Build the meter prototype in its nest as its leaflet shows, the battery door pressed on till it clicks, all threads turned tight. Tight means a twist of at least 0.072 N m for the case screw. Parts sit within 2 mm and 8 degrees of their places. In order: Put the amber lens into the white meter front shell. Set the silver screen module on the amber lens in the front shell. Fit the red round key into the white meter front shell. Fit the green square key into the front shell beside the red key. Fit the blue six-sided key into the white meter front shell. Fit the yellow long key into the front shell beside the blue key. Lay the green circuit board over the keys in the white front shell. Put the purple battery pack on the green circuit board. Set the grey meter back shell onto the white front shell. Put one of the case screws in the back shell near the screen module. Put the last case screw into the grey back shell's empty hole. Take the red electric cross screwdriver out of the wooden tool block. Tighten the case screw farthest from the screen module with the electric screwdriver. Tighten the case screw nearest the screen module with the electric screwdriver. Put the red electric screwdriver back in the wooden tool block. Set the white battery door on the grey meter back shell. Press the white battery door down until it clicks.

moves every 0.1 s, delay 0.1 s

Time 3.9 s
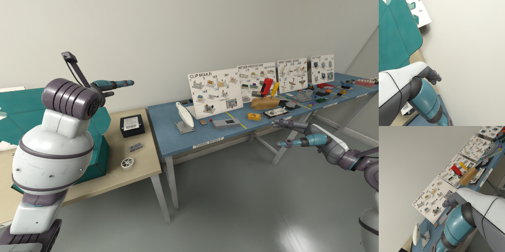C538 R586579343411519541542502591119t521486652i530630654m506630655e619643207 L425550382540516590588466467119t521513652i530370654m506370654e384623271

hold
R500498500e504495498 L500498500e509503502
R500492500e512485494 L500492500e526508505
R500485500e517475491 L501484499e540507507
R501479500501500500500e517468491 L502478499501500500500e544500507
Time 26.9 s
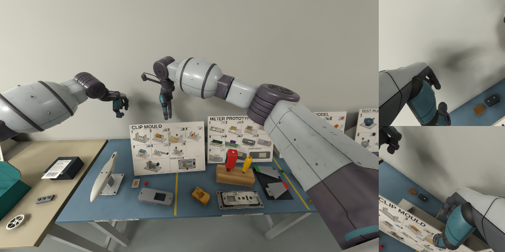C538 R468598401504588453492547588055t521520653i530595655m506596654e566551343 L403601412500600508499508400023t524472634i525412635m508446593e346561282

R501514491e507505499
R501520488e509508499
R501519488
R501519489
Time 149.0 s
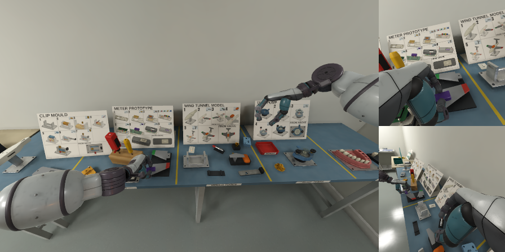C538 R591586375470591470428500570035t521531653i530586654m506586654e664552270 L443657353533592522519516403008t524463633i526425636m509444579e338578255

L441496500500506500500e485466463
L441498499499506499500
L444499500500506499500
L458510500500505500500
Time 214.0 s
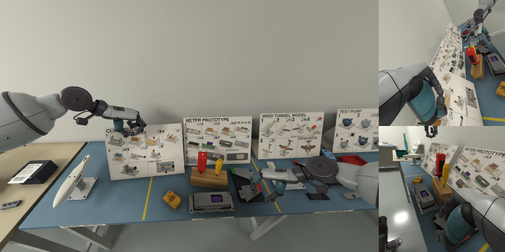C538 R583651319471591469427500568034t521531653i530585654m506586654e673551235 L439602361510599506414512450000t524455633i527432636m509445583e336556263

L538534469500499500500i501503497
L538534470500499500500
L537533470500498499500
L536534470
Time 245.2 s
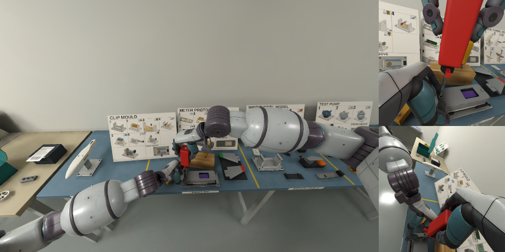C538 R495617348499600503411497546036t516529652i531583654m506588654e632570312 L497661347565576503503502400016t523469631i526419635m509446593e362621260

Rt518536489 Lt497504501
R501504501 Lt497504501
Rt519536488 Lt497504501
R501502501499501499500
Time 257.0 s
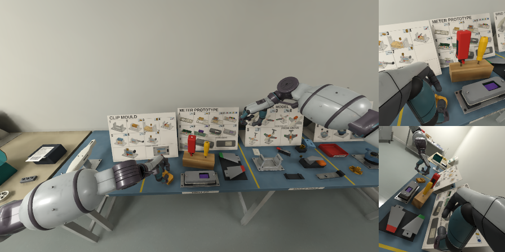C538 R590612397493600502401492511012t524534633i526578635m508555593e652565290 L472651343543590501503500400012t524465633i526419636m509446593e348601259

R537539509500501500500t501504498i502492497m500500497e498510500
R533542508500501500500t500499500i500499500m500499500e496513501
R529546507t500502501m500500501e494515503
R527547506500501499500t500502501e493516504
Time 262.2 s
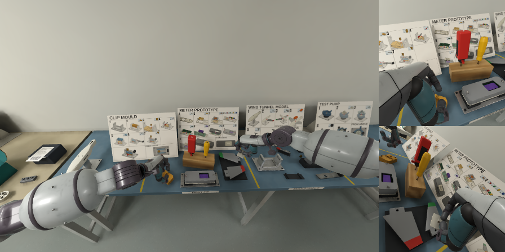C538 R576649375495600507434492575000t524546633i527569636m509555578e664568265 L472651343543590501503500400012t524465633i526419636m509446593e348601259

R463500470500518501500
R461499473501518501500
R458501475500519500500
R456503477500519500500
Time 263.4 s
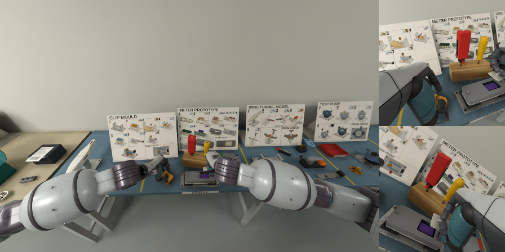C538 R526652350499599510505490599000t524546633i527569636m509555578e637608285 L473651342543590501503500400012t524465633i526419636m509446593e348601259

R496515498e490510501
R499505499
hold
hold
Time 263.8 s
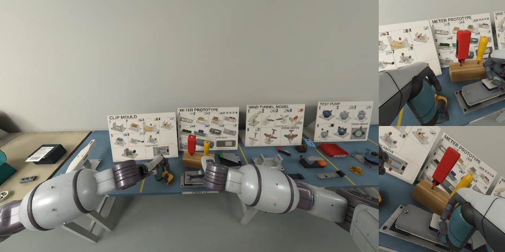C538 R522658349500599510510490599000t524546633i527569636m509555578e631613287 L472651343543590501503500400012t524465633i526419636m509446593e348601259

hold
R501503500500499499500
R501506499500498499500
R501508499499498500500
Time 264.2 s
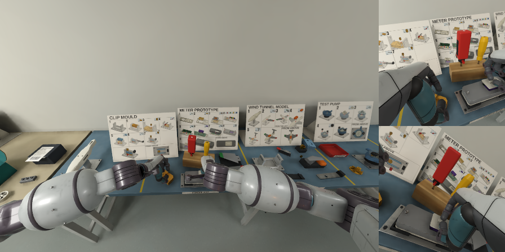C538 R522659349501599510509490599000t524546633i527569636m509555578e631613286 L473651343543590501503500400012t524465633i526419636m509446593e348601259

R500506500
R500505501
R500505500
R500504500
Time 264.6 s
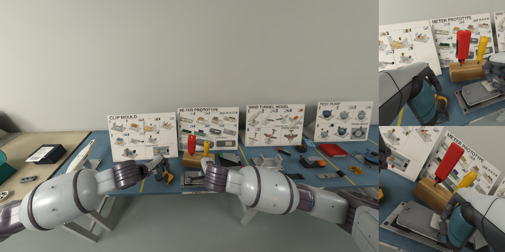C538 R522661349501600509508491599000t524546633i527569636m509555578e631614286 L472651343543590501503500400012t524465633i526419636m509446593e348601259

hold
hold
R500502500500500500500
Rt501504499i501496498
Rt500501499i500499499
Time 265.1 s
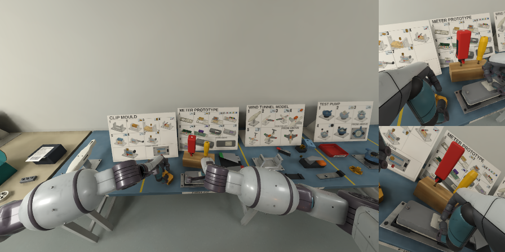C538 R522661349501600510508490599000t524546633i527569635m509555578e632614285 L472651343543590501503500400012t524465633i526419636m509446593e348601259

Rt500499500i500501500
hold
R500502500t500499500i500501500
Rt500498500i500501500
Rt500496500i499504500
Rt500495501i499504500
Rt500495502i499504501
Rt500495502i499503501
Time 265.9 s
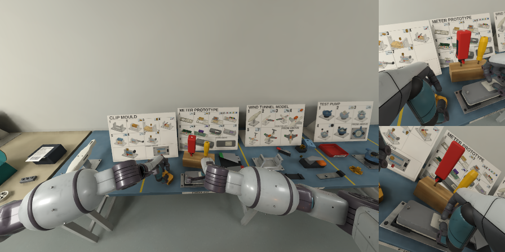C538 R522662349501600510508490599001t524543632i527574635m509555578e632614285 L472651343543590501503500400012t524465633i526419636m509446593e348601259

R500500499
R500492499
R500484499502499501500t500496502
R501480499505498503500t500500501m500499504
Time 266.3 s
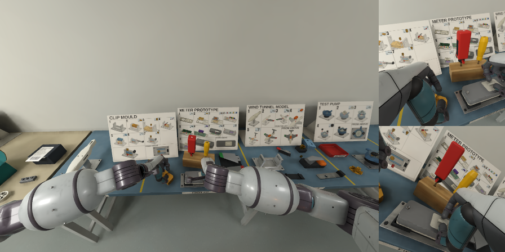C538 R522659349500600510508490599006t524539633i526576636m509555578e632613285 L472651342543590501503500400012t524465633i526419636m509446593e348601259

R502484498507496504500t500503500i500499500m500499508e515489491
R502488497508495505500m500498509
R502489498509495506500m500500508
R502490498508495507500m500500506
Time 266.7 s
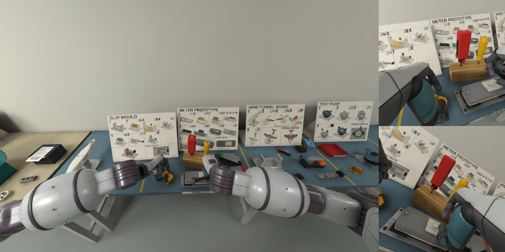C538 R522654349495598518504482598003t524541634i526575636m509554586e637610283 L472651343543590501503500400012t524465633i526419636m509446593e348601259

R502490498508495506500m500500503
R502491498508495505500m500500503
R501493498507496505500
hold
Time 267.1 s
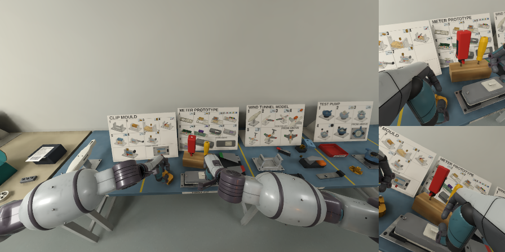C538 R523649349485594530498470595002t524542634i526575636m509554592e644607275 L472651343543590501503500400012t524465633i526419636m509446593e348601259

hold
hold
hold
hold
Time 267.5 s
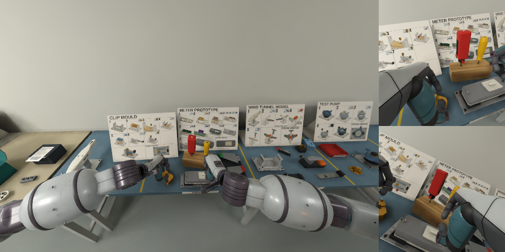C538 R523648349483593532498468595002t524542634i526575636m509554593e645606274 L472651343543590501503500400012t524465633i526419636m509446593e348601259

Rt505502501i500504502m500501501
Rt530515502i497529510m499501517
Rt551535493i502567506m497537556
R500500500t553554477i507584489m497601553
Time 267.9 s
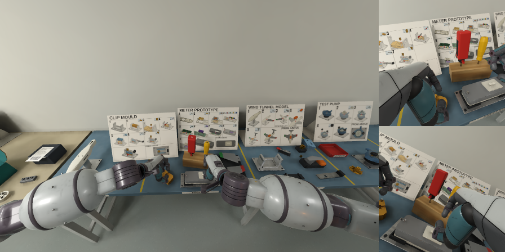C538 R523648349483593532498468595004t543549637i524593644m508554604e645606274 L472651343543590501503500400012t524465633i526419636m509446593e348601259

Rt529562462i509569474m499624516
Rt497556460i510536477m501592481
Rt486534475i506514487
Rt492513489i502500501m500510492
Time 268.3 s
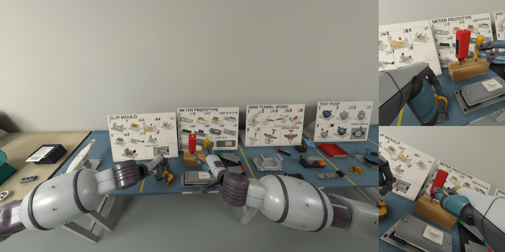C538 R523648349483593532498468595034t578624592i536676621m506681634e645606274 L472651343543590501503500400012t524465633i526419636m509446593e348601259

Rt497493506i493473523m499475515
Rt495474516i489433537m499417519
Rt481457517i490400528m501383479
Rt466446505i496417510m503406446
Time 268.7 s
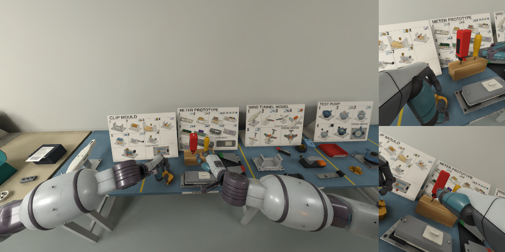C538 R523648349483593531498468595000t568603607i525613657m506597649e645606274 L472651343543590501503500400012t524465633i526419636m509446593e348601259

Rt464454497i500453498m502457445
Rt476472493i501485497m501491474
Rt486486495i500496499m501499491
Rt495497496i500498499
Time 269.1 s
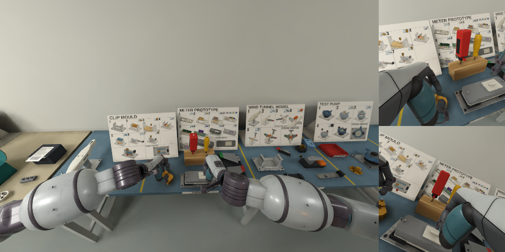C538 R523648349483593532498468595000t533557603i525567656m508554595e645606274 L472651343543590501503500400012t524465633i526419636m509446593e348601259

R500503500t498498498i500498500
R500510500t499499498i501494498
R501515499500499500500
R501516499i501494499
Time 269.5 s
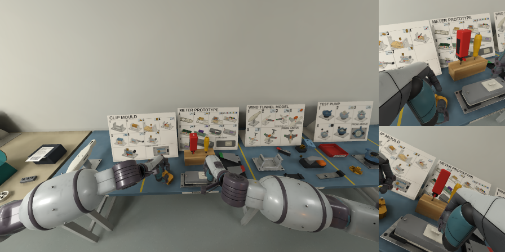C538 R523652348483593531497468595000t530555600i526561654m509555593e645607273 L472651343543590501503500400012t524465633i526419636m509446593e348601259

R501513499501500500500i500499500e501501497
R500511500
R500508500
R500508500
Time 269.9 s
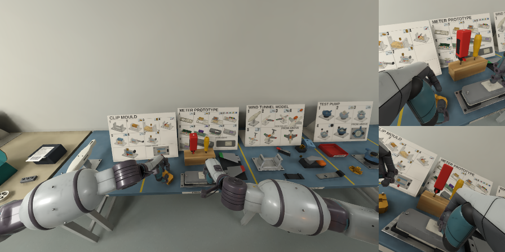C538 R523656349483593532497467594000t530555600i526561654m509555593e645608272 L472651343543590501503500400012t524465633i526419636m509446593e348601259

R500509500
R500511500
R500514500499500500500i500498499
R500516500
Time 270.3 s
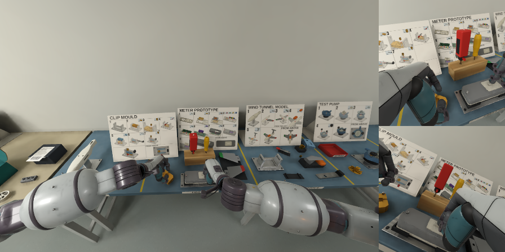C538 R523657349482593533498466594000t530555600i526561654m509555593e644609272 L472651343543590501503500400012t524465633i526419636m509446593e348601260

R500517500
Ri500500501
R500512500i500501500
R500504501i500498499
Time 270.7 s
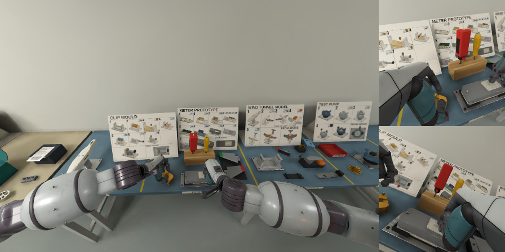C538 R523657349481592533498466594000t530555600i525562654m509555593e645609272 L472652343543590501503500400012t524465633i526419636m509446593e348602260

R500496503i501495499
R500488503
R500481501i501496499e501492508
R500478499i499500500e501490508
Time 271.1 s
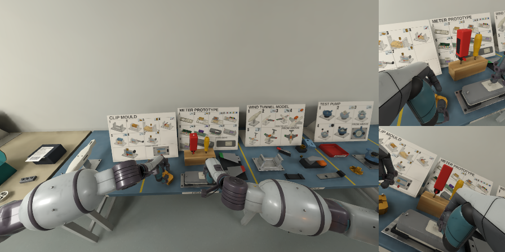C538 R523652348482593532498467594000t530555600i526558653m509555593e645607272 L472651342543590501503500400012t524465633i526419636m509446593e348601259

R499484499i499502501
Ri500501500
hold
hold
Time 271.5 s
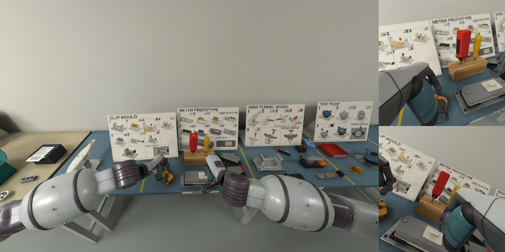C538 R523648348482593532497467594000t530554600i526560654m509555593e645606274 L472651343543590501503500400012t524465633i526419636m509446593e348601259

Ri500501500
R500498500
R500495500
R501486500
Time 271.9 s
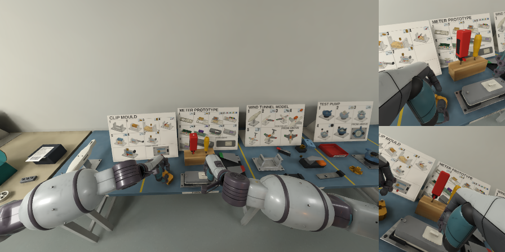C538 R523648349482593532497467594000t530554600i526559653m509555593e645606274 L472651343543590501503500400012t524465633i526419636m509446593e348601259

R501475499
R507468496
R516466490e516475496
R519474489
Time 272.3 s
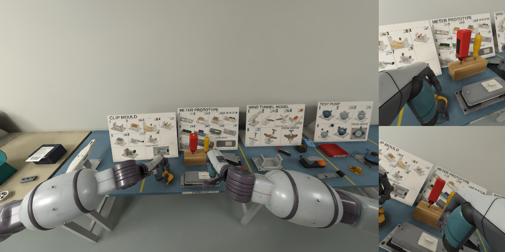C538 R525637347482593532497467594000t530554600i526559653m509555593e647602275 L473651343543590501503500400012t524465633i526419636m509446593e348601259

R512486494
hold
hold
hold
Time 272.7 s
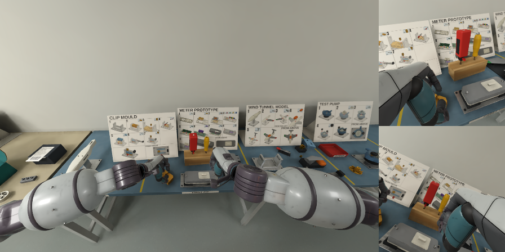C538 R529632345482593532498467594000t530554600i526559653m509555593e651595273 L472651343543590501503500400012t524465633i526419636m509446593e348601259

hold
R500500499
hold
hold
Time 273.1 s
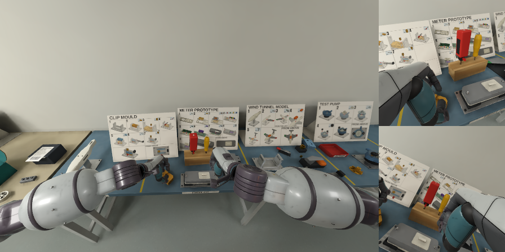C538 R528632345482593532497467594000t530554600i526559653m509555593e651596273 L472651343543590501503500400012t524465633i526419636m509446593e348601259

R500501500
hold
hold
hold
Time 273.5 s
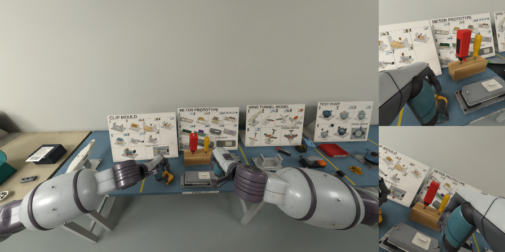C538 R529632345482593532497467594000t530554600i526559653m509555593e652596272 L472651343543590501503500400012t524465633i526419636m509446593e348601259

hold
hold
hold
hold
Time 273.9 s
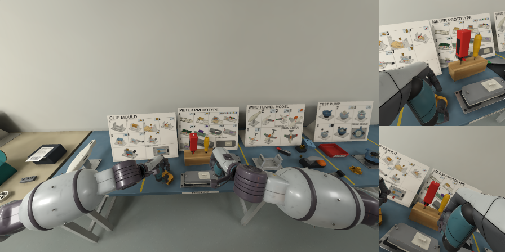C538 R529632345482593532497467594000t530554600i526559653m509555593e652596272 L472651343543590501503500400012t524465633i526419636m509446593e348601259

done
